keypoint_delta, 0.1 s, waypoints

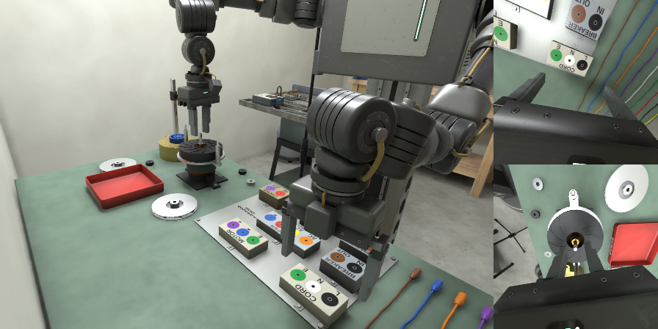R -123 241 788, 0 100 0, -63 -1 -78, 33. L 118 293 319, 0 100 0, 74 0 -67, 110. Base. Camera 1253, 1 40 92, 100 -3 0

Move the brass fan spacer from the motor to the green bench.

R501531500500501501500501501 L500501499 B500500500
